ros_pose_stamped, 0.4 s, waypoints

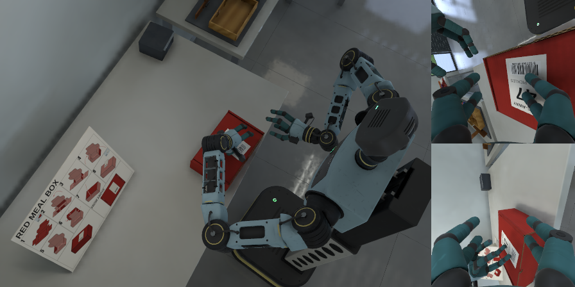R 342 -131 140, 91 8 -41, -41 -3 -91, 75, tips 19 -46 131, 19 46 131, -19 45 131, -19 -45 131. L 409 -2 123, -17 -64 -75, 20 72 -66, 72, tips 19 43 131, 19 -45 131, -19 -46 131, -19 42 131. Base. Camera 258 648 1594, 13 -36 -92, -81 -58 11
right_pose: {position: {x: 0.3425, y: -0.1312, z: 0.1402}, orientation: {x: -0.617, y: 0.569, z: -0.367, w: 0.401}}
right_gripper: {position: 0.0749}
right_thumb: {thumb_x: 0.0185, thumb_y: -0.0456, thumb_z: 0.1310}
right_index: {index_x: 0.0186, index_y: 0.0455, index_z: 0.1314}
right_middle: {middle_x: -0.0186, middle_y: 0.0453, middle_z: 0.1312}
right_ring: {ring_x: -0.0186, ring_y: -0.0454, ring_z: 0.1312}
left_pose: {position: {x: 0.4094, y: -0.0024, z: 0.1232}, orientation: {x: -0.126, y: -0.926, z: 0.352, w: 0.046}}
left_gripper: {position: 0.0721}
left_thumb: {thumb_x: 0.0186, thumb_y: 0.0428, thumb_z: 0.1314}
left_index: {index_x: 0.0186, index_y: -0.0455, index_z: 0.1311}
left_middle: {middle_x: -0.0186, middle_y: -0.0456, middle_z: 0.1313}
left_ring: {ring_x: -0.0186, ring_y: 0.0415, ring_z: 0.1313}
base: {forward: 0.0000, left: 0.0000, turn_left: 0.000}

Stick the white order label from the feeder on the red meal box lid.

right_pose: {position: {x: 0.3433, y: -0.1316, z: 0.1399}, orientation: {x: -0.617, y: 0.570, z: -0.366, w: 0.401}}
right_gripper: {position: 0.0755}
right_index: {index_x: 0.0186, index_y: 0.0459, index_z: 0.1314}
right_middle: {middle_x: -0.0186, middle_y: 0.0462, middle_z: 0.1311}
right_ring: {ring_x: -0.0186, ring_y: -0.0460, ring_z: 0.1312}
left_pose: {position: {x: 0.4094, y: -0.0038, z: 0.1276}, orientation: {x: -0.126, y: -0.925, z: 0.355, w: 0.048}}
left_gripper: {position: 0.0781}
left_thumb: {thumb_x: 0.0187, thumb_y: 0.0489, thumb_z: 0.1304}
left_index: {index_x: 0.0186, index_y: -0.0459, index_z: 0.1311}
left_middle: {middle_x: -0.0186, middle_y: -0.0460, middle_z: 0.1312}
left_ring: {ring_x: -0.0186, ring_y: 0.0506, ring_z: 0.1303}
base: {forward: 0.0000, left: -0.0001, turn_left: 0.000}
